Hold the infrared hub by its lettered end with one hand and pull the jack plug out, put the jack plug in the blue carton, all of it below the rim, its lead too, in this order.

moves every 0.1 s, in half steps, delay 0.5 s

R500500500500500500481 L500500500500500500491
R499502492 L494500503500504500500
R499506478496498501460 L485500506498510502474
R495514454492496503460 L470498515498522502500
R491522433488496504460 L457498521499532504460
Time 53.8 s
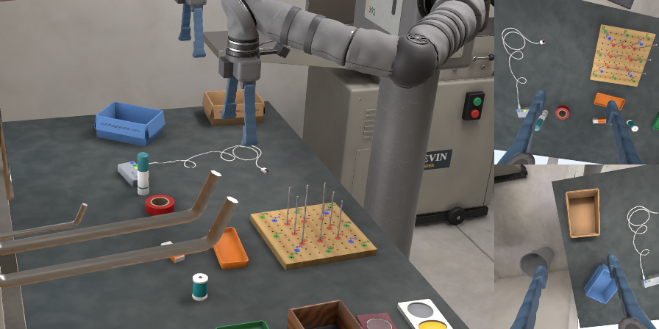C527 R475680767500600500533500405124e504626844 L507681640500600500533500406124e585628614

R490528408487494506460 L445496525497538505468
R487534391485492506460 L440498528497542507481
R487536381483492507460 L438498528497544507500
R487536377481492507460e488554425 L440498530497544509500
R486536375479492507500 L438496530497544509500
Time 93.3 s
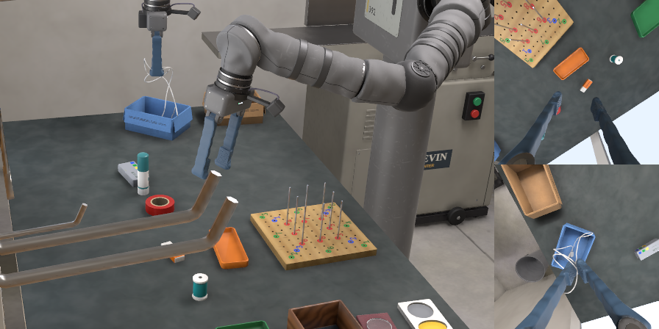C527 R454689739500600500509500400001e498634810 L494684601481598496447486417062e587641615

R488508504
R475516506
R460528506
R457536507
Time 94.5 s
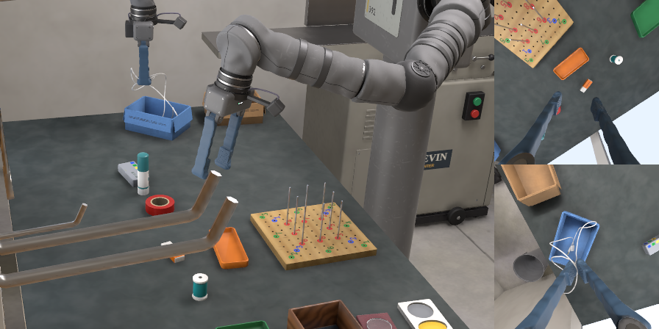C527 R445698741501600500509500400001e498639804 L494684601481598496447486417062e587641615

hold
hold
hold
hold
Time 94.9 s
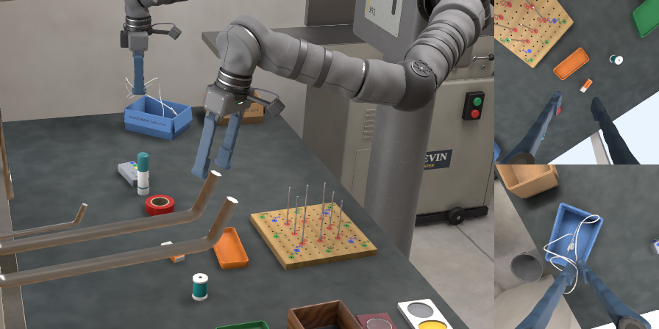C527 R443702741500600500509500400001e499641803 L494684601481598496447486417062e587641615

hold
hold
hold
hold
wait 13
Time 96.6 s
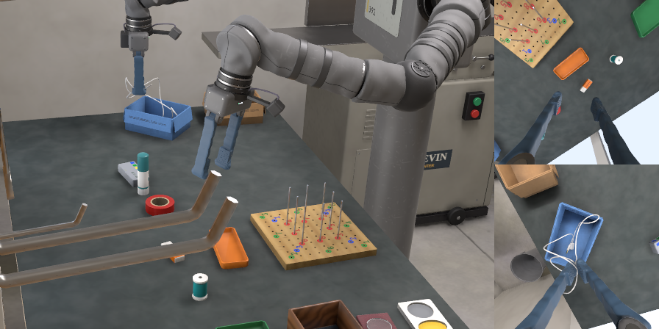C527 R443702741500600500509500400001e499641803 L494684601481598496447486417062e587641615

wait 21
R496502503500506500500
R491504506500514500500
R485508510500522500500
R484514513500528500500
R484524515500526500500
R488532514500522500500
R493534509
R497530507500506500500
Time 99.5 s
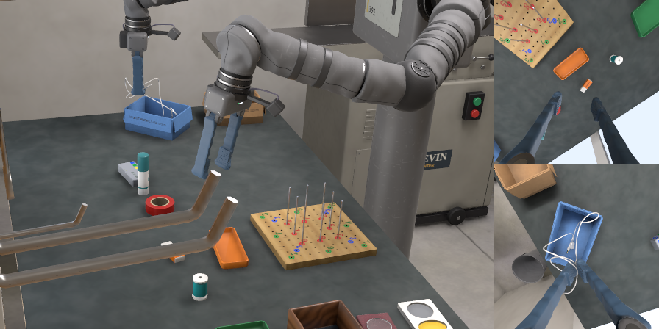C527 R442703742500600500503500400001e499641803 L494684601481598496447486417062e587641615

R500520502
hold
hold
hold
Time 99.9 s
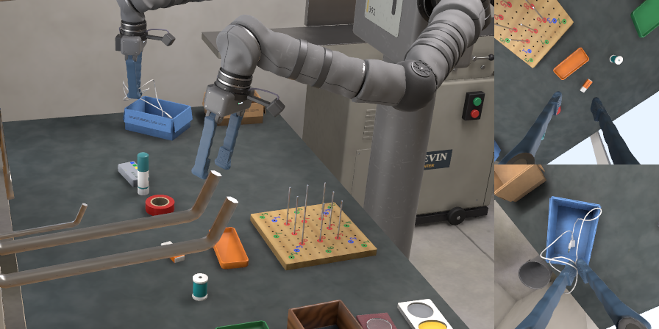C527 R440707744500600500490500401001e499642802 L494684601481598496447486417062e587641615

hold
hold
hold
hold
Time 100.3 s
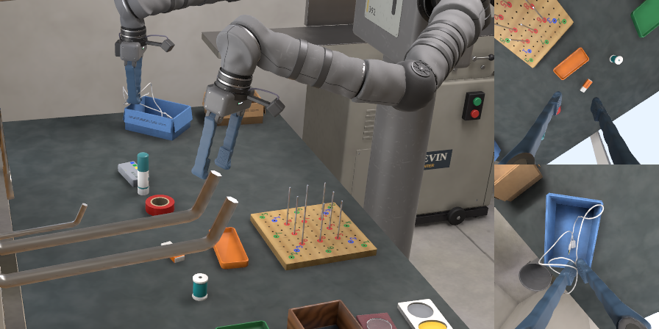C527 R440710744500600500488500401001e499644802 L494684601481598496447486417062e587641615

hold
hold
hold
hold
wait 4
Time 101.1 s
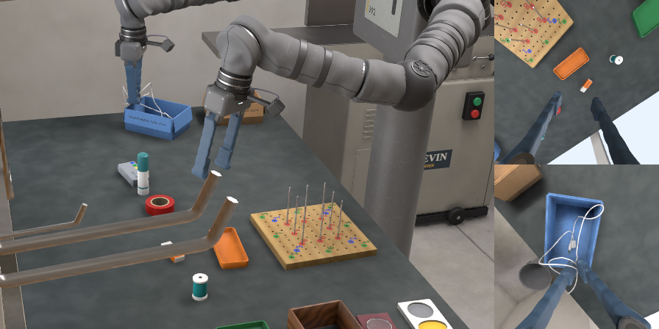C527 R440710744500600500488500401001e499644802 L494684601481598496447486417062e587641615

hold
hold
hold
hold
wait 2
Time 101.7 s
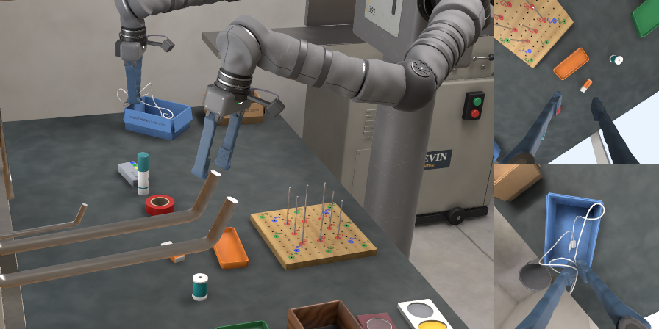C527 R440710744500600500488500401001e499644802 L494684601481598496447486417062e587641615

hold
hold
hold
hold
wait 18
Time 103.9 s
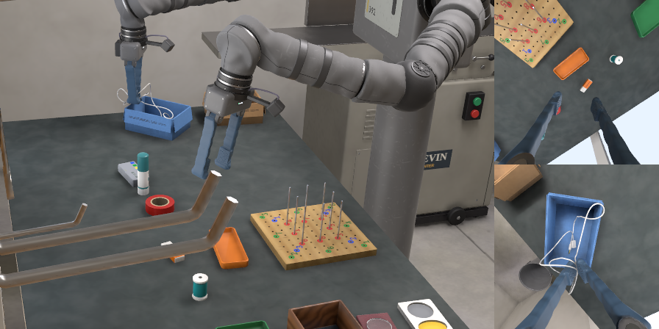C527 R440710744500600500488500401001e499644802 L494684601481598496447486417062e587641615

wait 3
R509500494500506500500
R521500491500512500500
R534500485500518500500
R540500482500522500500
R540504482500528500500
R534510486500536498500
R525516492500540498500
R517520495500542498500
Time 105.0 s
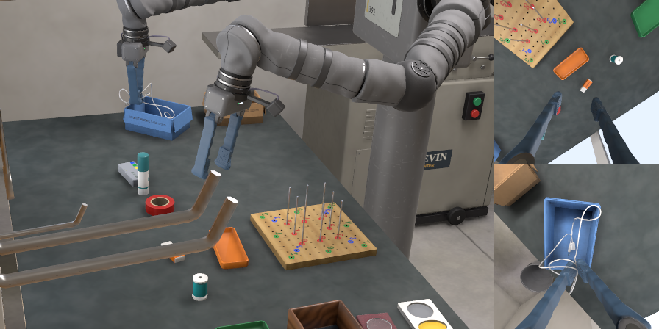C527 R442710743500600500483500401001e499644804 L494684601481598496447486417062e587641615

R514522496500542500500
R512522498500540500500
R510520498500534500500
R508514499500526500500
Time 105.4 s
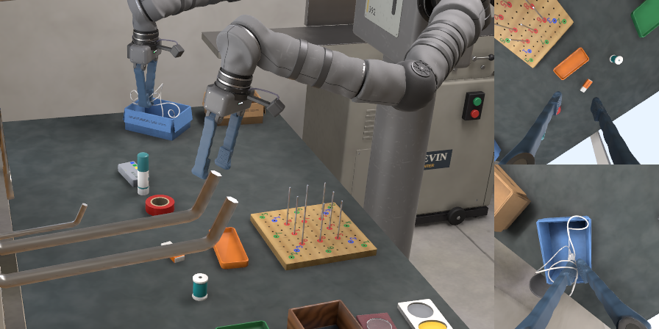C527 R448711741500600500467500406001e500645806 L494684601481598496447486417062e587641615

hold
hold
R500500500500502500500
hold
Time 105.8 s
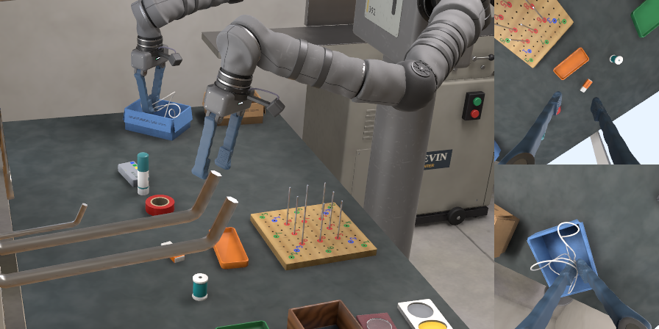C527 R451715740500600500443500418001e500646807 L494684601481598496447486417062e587641615

hold
R500500500
hold
hold
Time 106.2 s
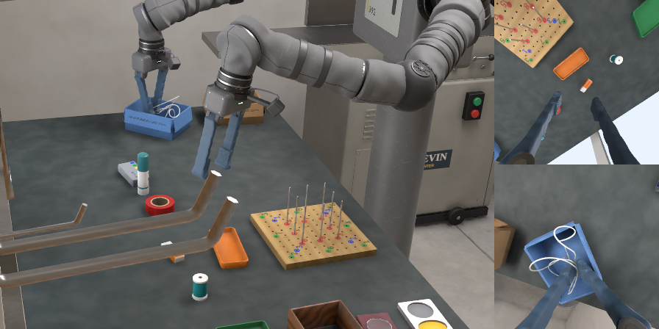C527 R451716740500600500438500422001e500647807 L494684601481598496447486417062e587641615

hold
hold
hold
hold
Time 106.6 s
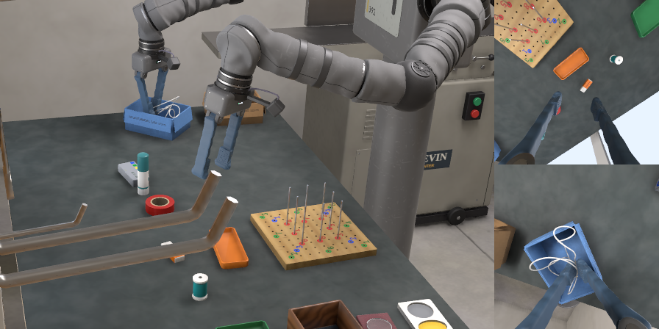C527 R451716740500600500437500422001e500647807 L494684601481598496447486417062e587641615

hold
hold
hold
R496502503500508500500
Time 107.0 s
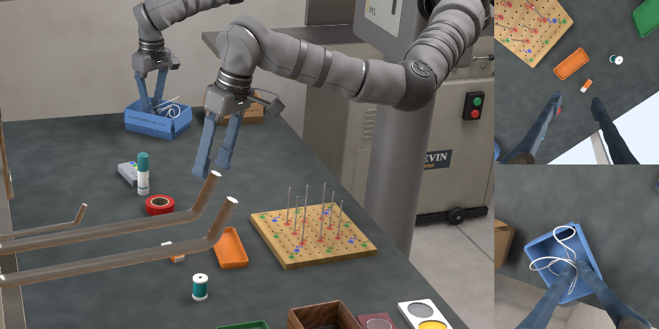C527 R451716740500600500437500422001e500647807 L494684601481598496447486417062e587641615

R493504507500518500500
R490506512500530500500
R488508514500538500500
R486510514500542500500
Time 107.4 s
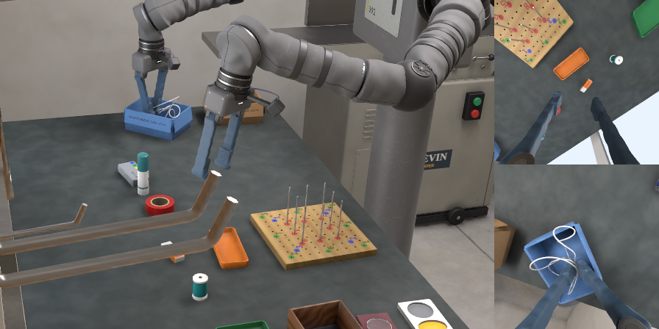C527 R451716740500600500437500422001e500647807 L494684601481598496447486417062e587641615

R484510515498542500500
R484512517498544500500
R486512516500544500500
R492516511500544500500
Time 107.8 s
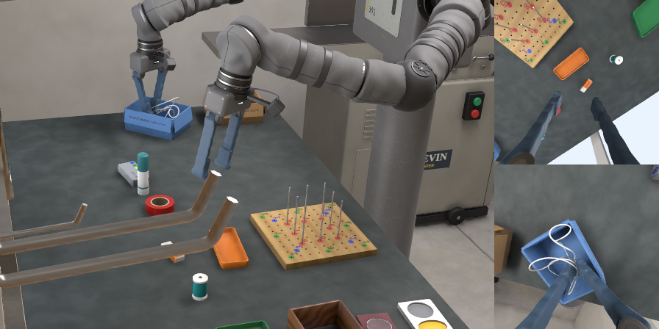C527 R450717741500600500427500432001e500646808 L494684601481598496447486417062e587641615

R497520507500542500500
R501520506500534500500
R503518504500526502500
R502510502500516502500
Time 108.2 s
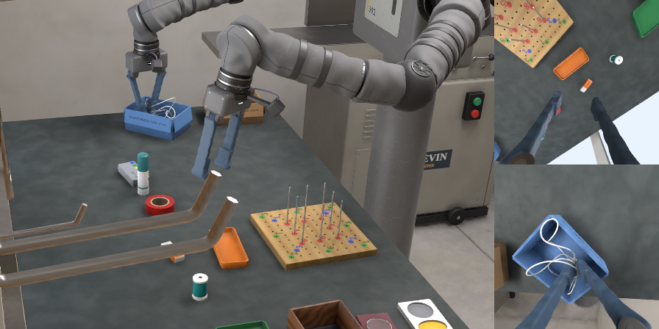C527 R447719744500600500411500454001e500647809 L494684601481598496447486417062e587641615

R502506500500508500515
hold
hold
hold
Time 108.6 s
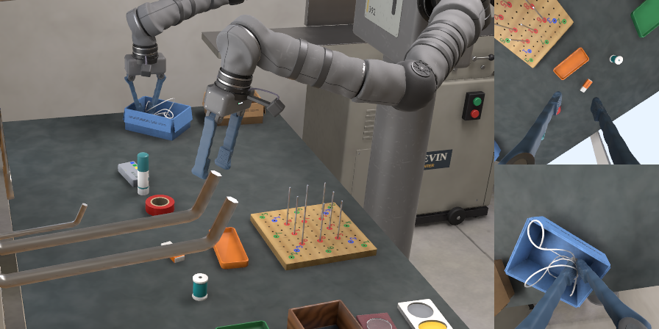C527 R447722745500600500403500474001e500648809 L494684601481598496447486417062e587641615

hold
hold
hold
hold
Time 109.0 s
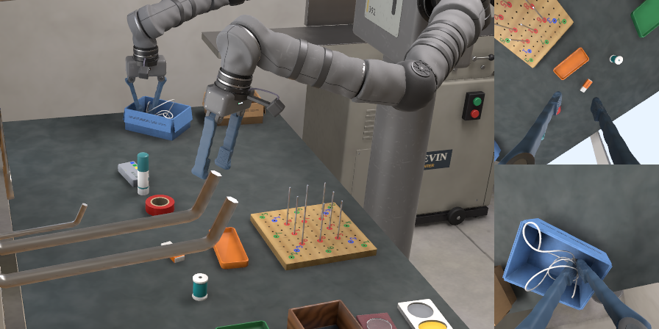C527 R447723745500600500403500478015e500648809 L494684601481598496447486417062e587641615

hold
hold
hold
hold
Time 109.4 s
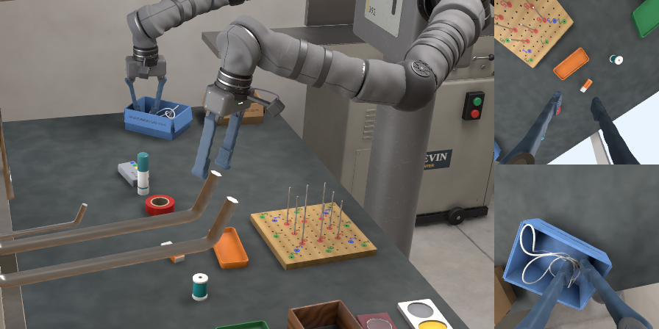C527 R447723745500600500403500477016e500648809 L494684601481598496447486417062e587641615

R500482500
R500464500
R500440500
R500428500
R500422500
R500422500500496500500
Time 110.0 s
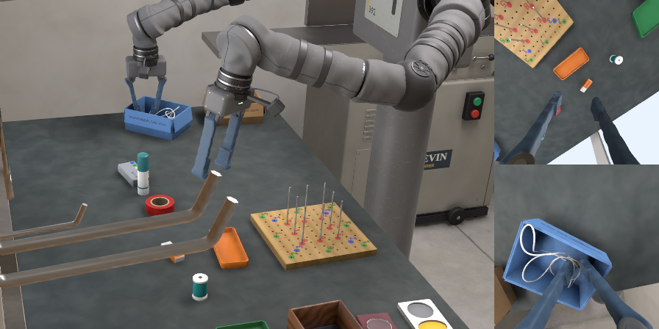C527 R447723745500600500403500477016e500648809 L494684601481598496447486417062e587641615

R504436497500484500500
R507452495500470500503
R511470492502460498500
R511480490502456500504
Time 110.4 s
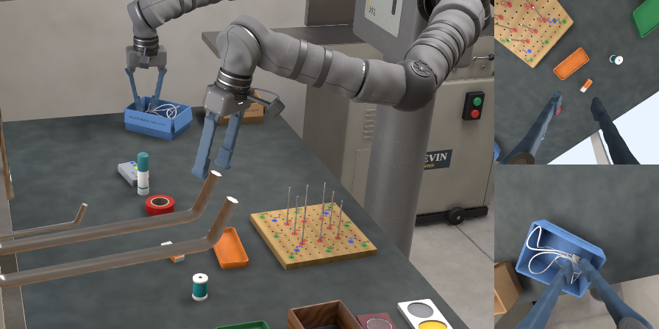C527 R447713745500600500403500477016e499642811 L494684601481598496447486417062e587641615

R511486490500454500500
R513488490500452500505
R513490490500452498500
R513490490500452498500
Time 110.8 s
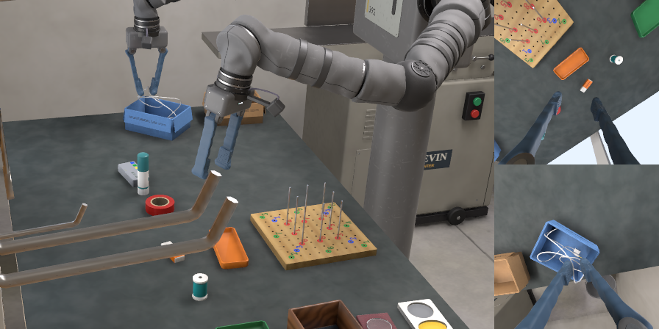C527 R448702745499600499406499467016e498638812 L494684601481598496447486417062e587641615

R511490490500452500500
R511490490500452500503e501510494
R511490490500452500500
R511490490500454500500
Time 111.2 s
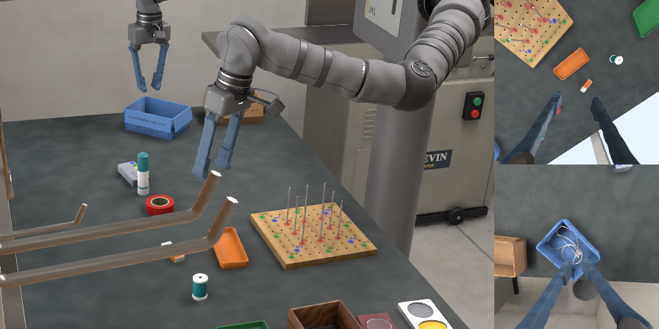C527 R450700743500600500419499442021e498638811 L494684601481598496447486417062e587641615

R509490493500460500500
R507492495502470500500
R505496495500482500500
R502498498500492500500
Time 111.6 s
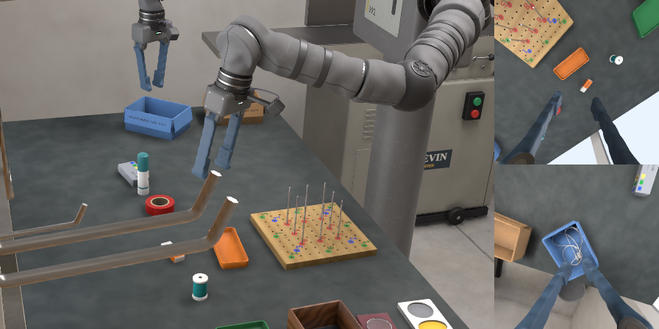C527 R452698741500600500439500421024e498639811 L494684601481598496447486417062e587641615

hold
hold
hold
R497484505500500500518
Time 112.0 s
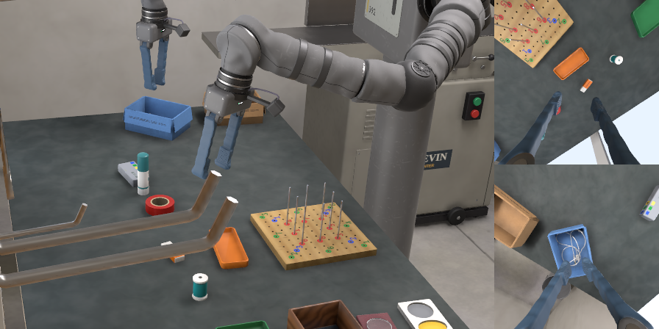C527 R453696740500600500458500409024e498639810 L494684601481598496447486417062e587641615

R494466511500500500540
R487442518500500500540
R483430523500500500540
R485434521500500500540
